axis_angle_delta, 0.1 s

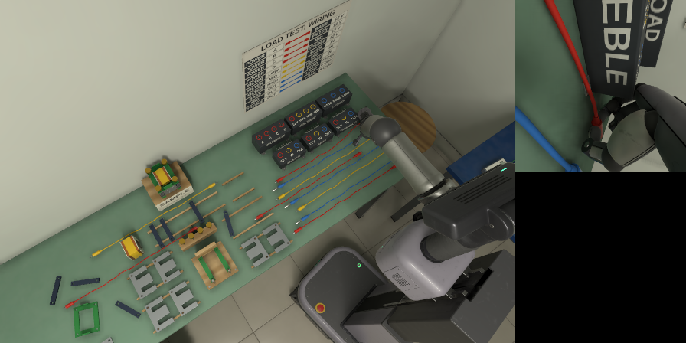R 484 -480 2, -21 -61 -76, 94 -35 3, 1, tips 15 29 89, 16 48 91, 5 36 58, -8 34 52. Base. Camera 232 446 1329, 28 -28 -92, -69 -72 1

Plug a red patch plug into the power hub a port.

position: 0.2 0.4 1.8; rotation: -0.55 0.82 0.13 0.3; gripper: 0.0; thumb: 0.1 0.7 -0.3; index: 0.1 -0.9 -0.5; middle: 0.0 0.0 -0.3; ring: 0.0 0.0 -0.2
base: 0.0 0.0 0.0
